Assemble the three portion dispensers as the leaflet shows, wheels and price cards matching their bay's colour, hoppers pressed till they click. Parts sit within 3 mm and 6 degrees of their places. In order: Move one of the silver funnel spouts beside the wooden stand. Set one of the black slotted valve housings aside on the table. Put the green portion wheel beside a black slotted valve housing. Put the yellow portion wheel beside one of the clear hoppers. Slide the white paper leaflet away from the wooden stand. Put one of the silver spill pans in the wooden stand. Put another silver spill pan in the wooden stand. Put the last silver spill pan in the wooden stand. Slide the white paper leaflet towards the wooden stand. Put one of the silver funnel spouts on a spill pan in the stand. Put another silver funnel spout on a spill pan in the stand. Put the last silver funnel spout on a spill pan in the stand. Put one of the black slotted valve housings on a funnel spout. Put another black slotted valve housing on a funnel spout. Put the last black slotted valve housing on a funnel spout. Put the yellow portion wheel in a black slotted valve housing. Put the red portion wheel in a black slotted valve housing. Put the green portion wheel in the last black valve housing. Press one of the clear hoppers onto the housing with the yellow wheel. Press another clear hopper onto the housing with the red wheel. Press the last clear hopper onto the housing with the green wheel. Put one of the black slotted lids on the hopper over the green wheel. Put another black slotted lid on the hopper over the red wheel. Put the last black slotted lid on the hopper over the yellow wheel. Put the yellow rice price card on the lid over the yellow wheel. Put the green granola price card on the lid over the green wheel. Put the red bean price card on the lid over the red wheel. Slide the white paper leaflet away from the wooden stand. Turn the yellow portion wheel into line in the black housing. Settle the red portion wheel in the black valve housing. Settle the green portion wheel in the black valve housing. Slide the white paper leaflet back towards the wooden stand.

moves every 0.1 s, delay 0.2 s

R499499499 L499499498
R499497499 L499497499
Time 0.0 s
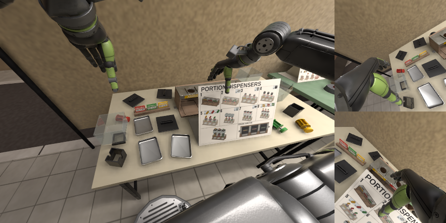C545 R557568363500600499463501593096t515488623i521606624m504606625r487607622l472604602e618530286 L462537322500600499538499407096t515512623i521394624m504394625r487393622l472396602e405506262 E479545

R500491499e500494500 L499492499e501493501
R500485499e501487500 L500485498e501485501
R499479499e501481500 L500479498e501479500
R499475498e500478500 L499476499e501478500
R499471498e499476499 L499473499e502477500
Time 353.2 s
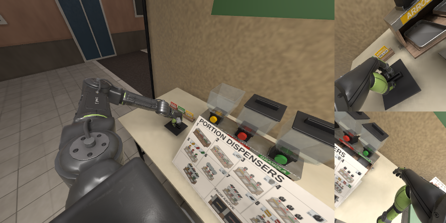C543 R608571229499600499572501570096t515474615i521620615m504620616r487621613l472616593e601549140 L515642372500600499427500431010t515467624i524442625m506442625r490460560l479461554e429559342 E547543

L500448499
L500447500r499499499l500499499
L500446500
L500446499
L500447499t502474489r500499499l500499499
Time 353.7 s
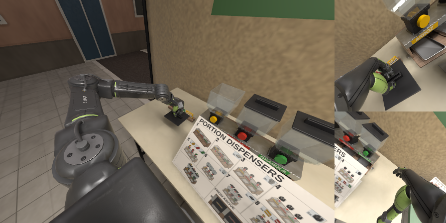C543 R608571229499600500572501570096t515474615i521620615m504620616r487621613l472616593e601549140 L515616372501600499428500431010t515467624i524442625m506442625r490459557l479460552e423554339 E547543

L499447500
L500447500e504490502
L501447499e507487503
L503447499
L507448498
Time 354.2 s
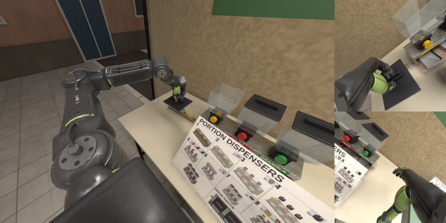C543 R608571229499600500572501570096t515474615i521620615m504620616r487621613l472616593e601549140 L515587372501600499427500431010t515467624i524442625m506442625r490458556l478458551e423551338 E547543

L512448497
L520452495
L527457493
L536469492e536476509
L545481491
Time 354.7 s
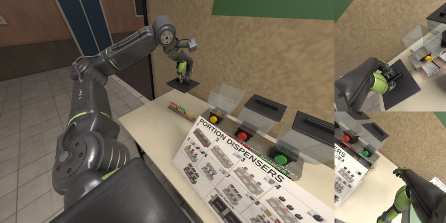C543 R608571229499600500572501570096t515474615i521620615m504620616r487621613l472616593e601549140 L522557370500600499427499431010t515467624i524442625m506442625r490458556l478458551e437539345 E547543

L549495490
L549504489501501500500
L548507489
L548508489
L546508490
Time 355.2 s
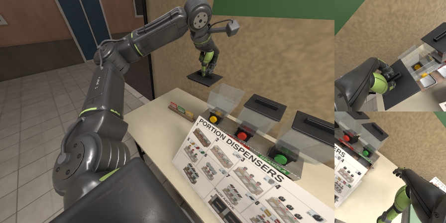C543 R607571229499600499572501570096t515474615i521620615m504620616r487621613l472616593e601549140 L544552366499600499427499432010t515467624i524442625m506442625r490458556l478458551e455532348 E547543

L541508491e536496497
L529512493e524498497
L515515496
L504513499
L500507500t501474490m500515493r500499499
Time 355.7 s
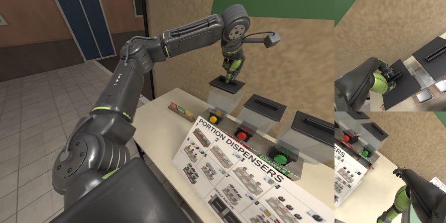C543 R607571228499600500572501570096t515474615i521620615m504620616r487621613l472616593e600549140 L568558361499600499427499432010t515467624i524441625m506442625r490458556l478458551e476530347 E547543

L498503500
hold
hold
hold
hold
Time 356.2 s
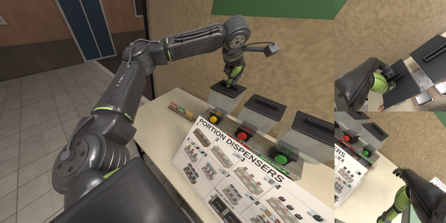C543 R607571228499600500572501570096t515474615i521620615m504620616r487621613l472616593e601549140 L569562361500600500427500432010t515467624i524442625m509442626r490457556l478458551e476532348 E547543

hold
hold
Lt503473489i498511495m496516491
hold
L498499500
hold
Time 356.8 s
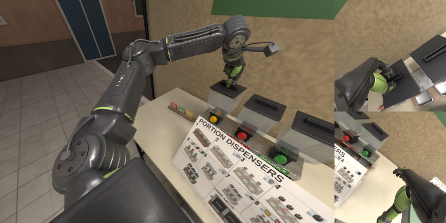C543 R607571228499600500572501570096t515474615i521620615m504620616r487621613l472616593e601549140 L569562361500600500427500432010t514468624i524442625m506442625r490457556l478458551e476532348 E547543

hold
hold
L500499499499501500500
L501499498
L501500498499501500500
L500500499499501500500
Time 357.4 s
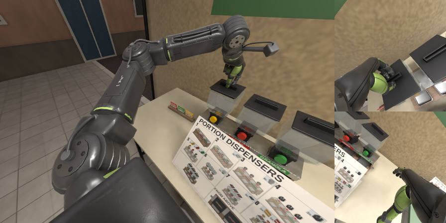C543 R607571228499600500572501570096t515474615i521620615m504620616r487621613l472616593e601549140 L569562361500600499426499433010t514468624i524442625m504443625r490457556l478458551e476532348 E547543

hold
hold
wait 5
L499503500499500499500
L499507500498501499500
L499508500
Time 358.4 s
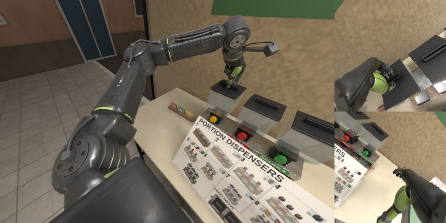C543 R607571228499600500572501570096t515474615i521620615m504620616r487621613l472616593e601549140 L570562361500600498426498433010t514468624i524442625m504443625r490457556l478458551e476532348 E547543

L499506500
hold
hold
hold
hold
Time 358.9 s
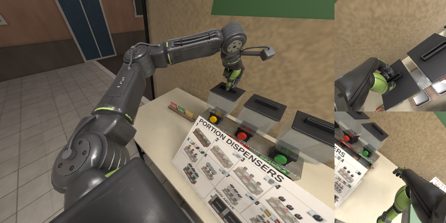C543 R607571228499600500572501570096t515474615i521620615m504620616r487621613l472616593e601549140 L570565361500600496425498434010t514468624i524442625m504443625r490457556l478458551e476534348 E547543

hold
L498500500t501486496i499506498m501508497
Lt499500500i500501500m500501500
Lt500502500i500498500m500498500
Lt500504500i500496500m499496500
Lt500504500i500494500m500493500r500501502l500501501
Lt501503500i500494500m501492500r500502506l501502505
Lt501501500m502492500r500501504l500501504
L499499499m502494500r500503504l501502504
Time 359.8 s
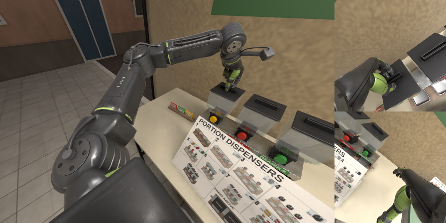C543 R607571228499600500572501570096t515474615i521620615m504620616r487621613l472616593e601549140 L570566361500600496425498434018t514472624i524438625m504439625r490457556l478458551e476534348 E547543

Lt500499500m502496501r500501505l500501504
Lm502498501l501501504
Lm502500501
Lr500500502
Lr500500501l500500501
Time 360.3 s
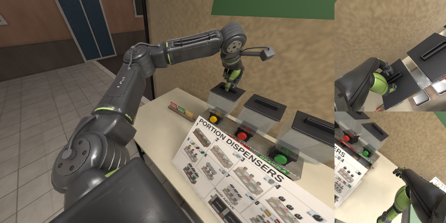C543 R607571228499600500572501570096t515474615i521620615m504620616r487621613l472616593e601549140 L570566361500600496425498434025t515473624i524434625m506431625r490460564l478461558e476534348 E547543

Lt500495500i500504500m499505500
hold
Lt500495500m499505500
Lt500501500i500504500m499505500
Lt500501500m500505500
Li500504500m500505500
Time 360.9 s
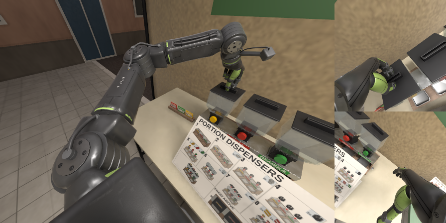C543 R607571228499600500572501570096t515474615i521620615m504620616r487621613l472616593e601549140 L570566360500600496425498434017t515469625i524438625m507437625r490460566l479461559e476534348 E547543

Li500499500m500505500
Lt500498499i499500500m499500500
Lt501487496i499504498m500503498r500500499l500500499
Lt502476492i498510497m499508496r500500497l501500497
Lt503472489i498513495m499513493
Lr500500497l501499497
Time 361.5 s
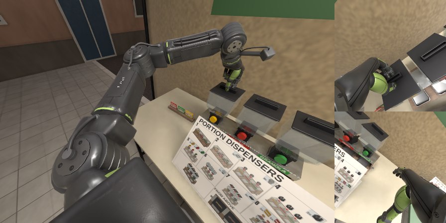C543 R607571228499600500572501570096t515474615i521620615m504620616r487621613l472616593e601549140 L570566360500600496425498434013t515469624i523440625m506441625r490460566l479461559e476534348 E547543

Li498513495r500500497l501499497
Lm500513494
Lr500500497l500500498
hold
Lr500499497l500500498
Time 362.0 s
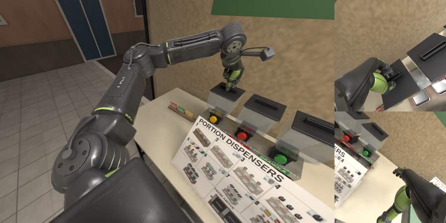C543 R607571228499600500572501570096t515474615i521620615m504620616r487621613l472616593e601549140 L570566360500600496425498434010t515467624i523441625m506442625r490460560l479460554e476534348 E547543

Lt501487496i499507498m500507497r500500499l500500499
Lt499500500i500501500m500501500r500500501l500500501
Lt500502500i500498500m500498500
Lt500504500i500496500m500496500
Li500495500m500495500
Li500497500
hold
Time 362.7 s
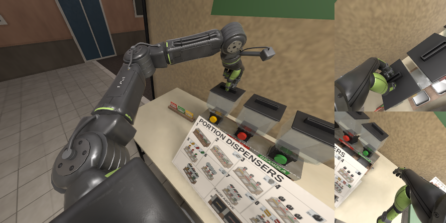C543 R607571228499600500572501570096t515474615i521620615m504620616r487621613l472616593e601549140 L570566361500600496425498434015t515470624i523439625m506440625r490460560l479460554e476534348 E547543

hold
Lm499498500
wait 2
Lm501500500
hold
L499494500m500501500
L499485500
L494476505i500499500m500499500r500500502l500500502
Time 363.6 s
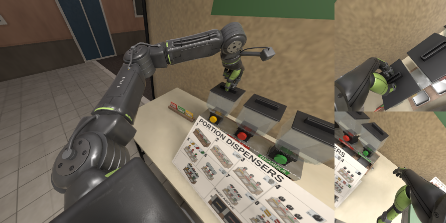C543 R607571228499600500572501570096t515474615i521620615m504620616r487621613l472616593e601549140 L570566360500600496425498434021t515472624i523436625m506435625r490460560l479460554e476534348 E547543

L487471513500499499500l501501502
L477478524499499498500t501498500i500501500m501500500r500500506l500501505
L468491535499499497500t501489498i499505499m500505499r500499503l500500502e473503503
L463501541499498497500t501496500i500501500m500501500r499500503l500500503e469508504
L462502543499498496500t501488496i499505498m500505498r499499499l500499499e470510503
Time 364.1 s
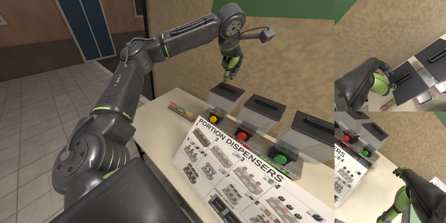C543 R607571228499600500572501570096t515474615i521620615m504620616r487621613l472616593e600549140 L563554368502600495425499433020t515471624i523436625m506435625r491460564l479461558e469532349 E547543

L464506541499499496500t500499500i501500500m500501500r500500501l500500501
L465512538499498497500t501490497i500505499m500505499r500500499l500500499
L472523530499498496500t502484494i499508498m500508497r500500497l501499497
L483539517499498496500t499503501i500498501m500499501r500500501l501500501
L492550507499498496500t498513504m500495502
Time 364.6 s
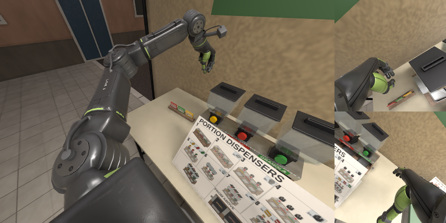C543 R607571228499600500572501570096t515474615i521620615m504620616r487621613l472616593e601549140 L545559390510599493428502431002t516459621i523441624m506441623r490460565l478461558e455540349 E547543

L497553501499499496500i501495502m500494503r500500502e483519499
L498553498499499497500r500500501l500500501
L499552498499499497500
L499553498499499496500
L498553499499498496500
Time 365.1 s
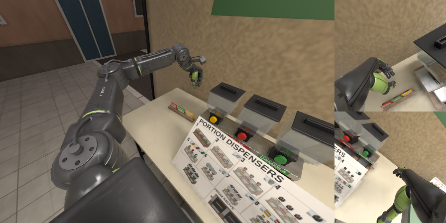C543 R607571229499600500572501570096t515474615i521620615m504620616r487621613l472616593e601549140 L542585393516598491430505429014t515467624i524438625m506438625r490460566l479461559e447549349 E547543

L498552499499498497500
L499550499499499498500e502514500
L499543498e503511500
L499533498500500499500e503509500
L499523499
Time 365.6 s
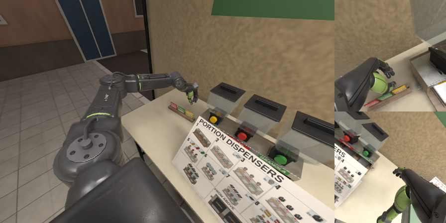C543 R608571228499600500572501570096t515474615i521620615m504620616r487621613l472616593e601549140 L542614393521597490432507427015t515468624i524438626m506438625r490460566l479461560e446558348 E547543

L499513500
L499506499
L500501499
hold
hold
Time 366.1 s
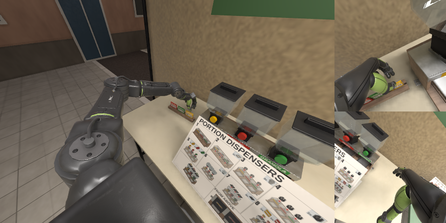C543 R608571228499600500572501570096t515474615i521620615m504620616r487621613l472616593e601549140 L541626393522597489432508427015t515468624i524438626m506438625r490460566l479461560e447562348 E547543

hold
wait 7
L501508498
L502518497
L501523497
L500522499501500499500t500495500i500505500m500505500
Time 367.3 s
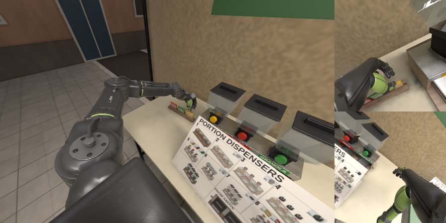C543 R608571229499600500572501570096t515474615i521620615m504620616r487621613l472616593e601549140 L542628393522597489432507427015t515468624i524438626m506438625r490460566l479461560e448563349 E547543

L499517499
L499510499t500495500i500506500m500505500
Lt500496500i500506500m500505500
Lt500496500i500506500m500505500
Lt500496500i500505500m500505500
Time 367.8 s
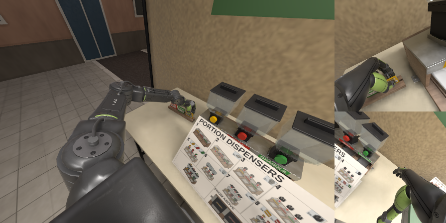C543 R607571228499600499572501570096t515474615i521620615m504620616r487621613l472616593e601549140 L542638392523597490432508427006t515464624i524443626m506443625r490460566l479461560e450567348 E547543

Lt501496499i499503499m500501499
Lt501488495i498505497m500504497r500500498l500500498
Lt502481492i497508496m499506495r500500497l501500497
Li498509496m499507496
Li498510496m499508496r500500497l501499497
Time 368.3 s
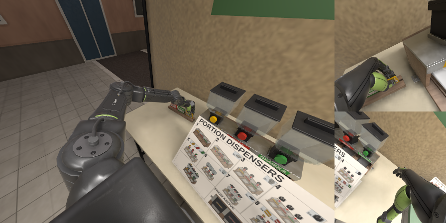C543 R607571229499600500572501570096t515474615i521620615m504620616r487621613l472616593e601549140 L542638392523597490432508427000t515462625i524447626m506446625r490460566l479461559e450567348 E547543

Lr500500497
Ll500500498
L500497499r500500497l500500498
L500490499
L499480499r500499497l500499498
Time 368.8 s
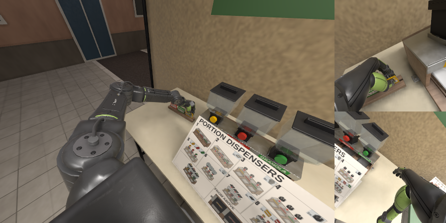C543 R607571229499600499572501570096t515474615i521620615m504620616r487621613l472616593e601549140 L542638392523597490432508427000t515460624i524447626m505446625r490460561l479460555e450567348 E547543

L499468499
L500458499
L500452499501501501500r499499498l500499499e492480500
L500448499
L500447499501501502500
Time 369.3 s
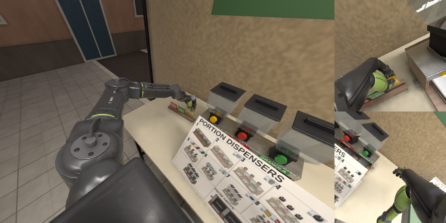C543 R607571228499600499572501570096t515474615i521620615m504620616r487621613l472616593e601549140 L542625392523597490432509427000t515460624i524447626m505446625r490459558l479459552e447562348 E547543

L499447499r500498499l500499499
L499447499501501501500
L499446499501501501500
L499446499501500502500
L500447499501500502500e508480501
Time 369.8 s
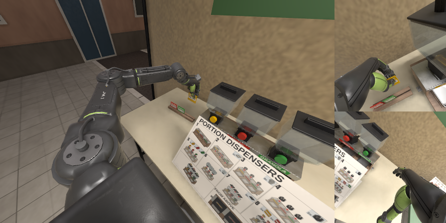C543 R607571229499600499572501570096t515474615i521620615m504620616r487621613l472616593e601549140 L542597392520598492431509428000t515460624i524447626m505446625r490457556l478458551e445553348 E547543

L500446498501501501500
L501447497501501501500
L507450490501501502500
L513454483502501502500
L521462474
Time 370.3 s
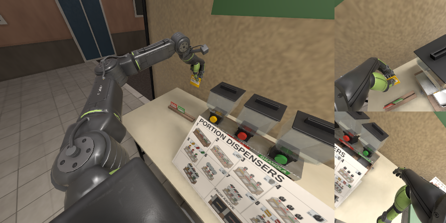C543 R607571229499600499572501570096t515474615i521620615m504620616r487621613l472616593e601549140 L542568392518598494430508429000t515460624i524447626m505446625r490457556l478458551e448544349 E547543

L528470467501501501500e523480499
L531475463501501502500
L530478463502501502500
L531479463
L530481463501501501500
